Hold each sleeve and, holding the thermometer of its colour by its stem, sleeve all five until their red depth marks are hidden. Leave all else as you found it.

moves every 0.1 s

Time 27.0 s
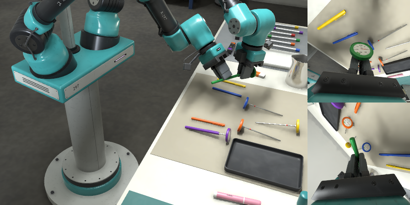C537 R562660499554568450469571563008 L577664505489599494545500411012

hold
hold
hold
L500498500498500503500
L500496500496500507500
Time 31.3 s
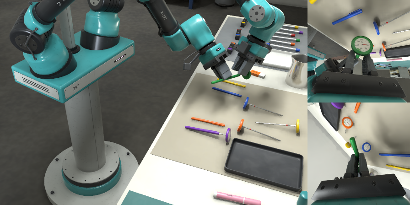C537 R562660499554568450469571563008 L572656503459589478547500412027

R496501495502500501500 L500481502504491499500
R492503488505501502500 L500482504506487499500
R486505478510503503500 L500490507507484499500
R479507469514504505500 L500500509507483499500
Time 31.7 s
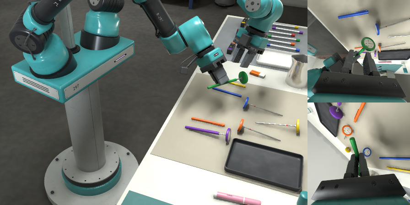C537 R558662492550575457468562571008 L572651505465591478565507424028

R475508464516504506500 L499505510507483498500
R474508462516504506500 L499507511506483498500
R473509461516505505500 L499507511506483498500
R473508461516505505500 L499507511506483498500
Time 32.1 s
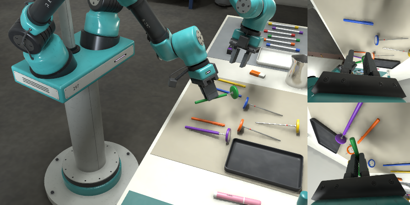C537 R548666478542586471469543585008 L571653509472594479580511441028

R476507465514504504500 L499506509505485498500
R480505470511504503500 L500505508503487499500
R482506472510504503500 L499505507503488499500
R481506472509503502500 L499505508503488498500
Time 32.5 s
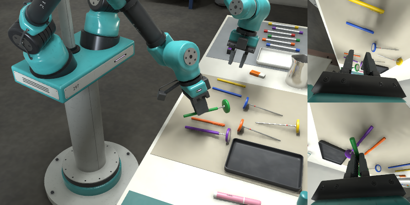C537 R538669463536592487472524593008 L571656513478595480591512461028

R481505472508503502500 L499504507503488498500
R481505470509504501500 L500505508503487499500
R480507468509504500500 L499506509503486499500
R478510467509504500500 L499506510503484498500
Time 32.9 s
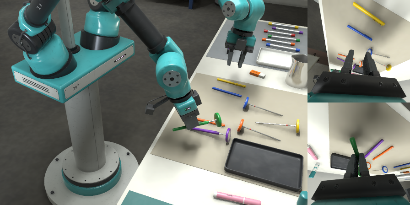C537 R528672448535594499478510597008 L570659517485597481598511484028

R484517477508504500500 L499506510503483497500
R492523487506503500500 L499507511503482498500
R497526494504502499500 L499507511502482498500
R499525498503502499500 L499507511502482497500
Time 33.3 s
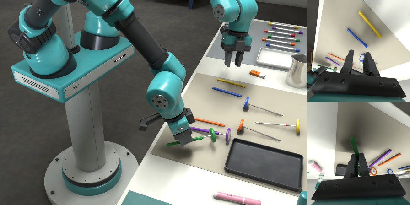C537 R525682442536593505482501598008 L570662522495598482599508512028

R500518500 L498507510502482497500
R500512500 L498507510501482498500
L499506511500482498500
R500502501501500500500 L499506511500482497500
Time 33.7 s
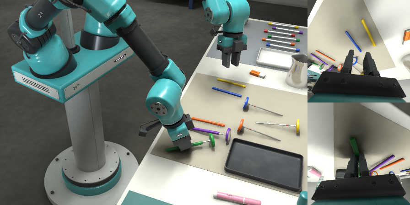C537 R525686442537593506483500599008 L570664527503598483592504539028

L499507511500482497500
L499507511500482498500
R500502500 L499507511499481498500
L499507510499482497500
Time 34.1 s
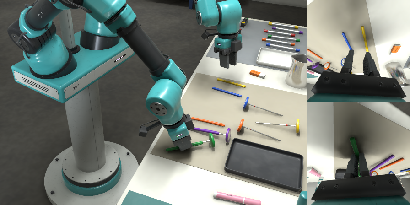C537 R525686443536593507483500599008 L570668532512598485578500563028

L498507511498482497500
L498507511498481498500
L499507511498482498500
L499506510498483497500
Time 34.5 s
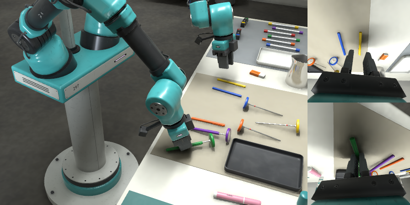C537 R525686442536593506483500599008 L569671537520597487558499582028

L499504508498487498500
R500502501500500500516 L499503505498491499500
hold
hold
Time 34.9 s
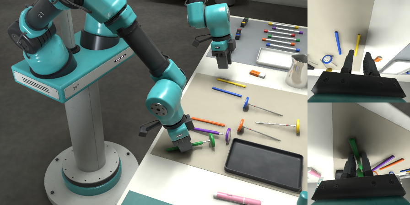C537 R525686443536593507483500599023 L569672538523597487548500588028

hold
hold
hold
hold
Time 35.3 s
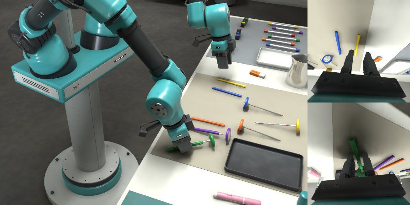C537 R525686443536593506483500599024 L569672538523597487548500587028

hold
hold
R500493499499499500500
R500485500498497499500
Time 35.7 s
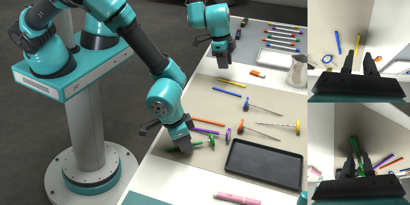C537 R525684442537593506482501598024 L569672538523597487548500587028

R501476501497494499500
R503469501496491500500
R509473502494487500500
R514482504493484499500
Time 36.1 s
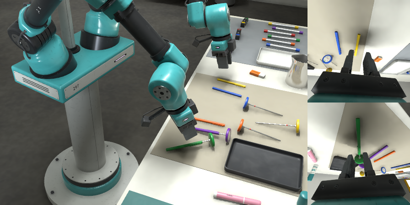C537 R527673443537593505466508594024 L569672538523597487548500587028

R517493506492484499500
R519497507492484499500
R520500507492484499500
R520500506492484499500
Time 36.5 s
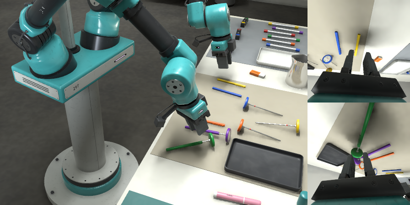C537 R536672446537593503445520581024 L569672538523597487548500587028

R520500507492484499500
R520500506492483500500
R520500506492483500500
R520500506492484499500
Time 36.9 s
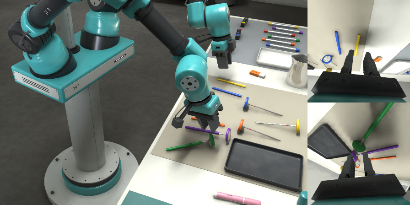C537 R545672449537593501426529561024 L569672538523597487548500587028

R519499507492484499500
R519500507492484500500
R520500506492484500500
R520499506492484500500
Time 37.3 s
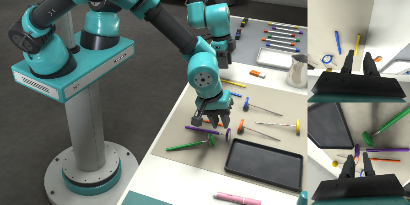C537 R553672452537593499414535537024 L569672538523597487548500587028

R520500507492484500500
R520500507492484500500
R519500506492484500500
R520500506492484500500
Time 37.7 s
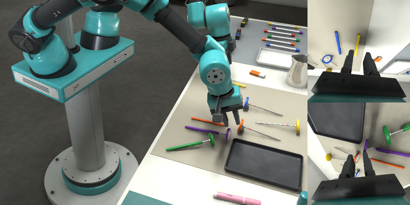C537 R562672455537593497408538510024 L569672538523597487548500587028

R520499506492484500500
R520500507492484500500
R519500506492484501500
R519500506492484501500
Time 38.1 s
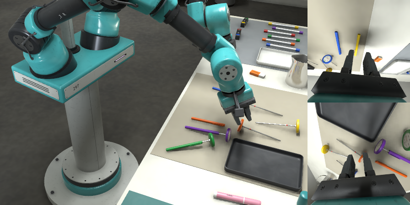C537 R571672457537593495408536483024 L569672538523597487548500587028

R520499506492484501500
R520500507492484501500
R520500507492484501500
R520500507492484501500
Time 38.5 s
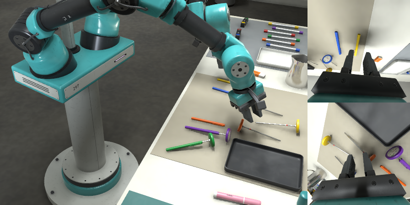C537 R579671460537592493415531456024 L569672538523597487548500587028

R520500506491484501500
R519500506491484501500
R520500506492483501500
R520500506492484501500
